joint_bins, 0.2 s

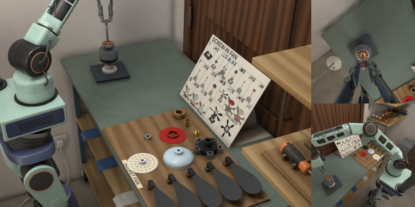R joints -20 50 45 63 -34 79 -4, 488 412 288, 1 0 -100, 90 -44 1, 23. Torso joints 436. Base. Camera -299 -1432 1122, 41 73 -54, 87 -49 -1

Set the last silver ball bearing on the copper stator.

128 129 128 129 128 126 128 3 128 128 128 128
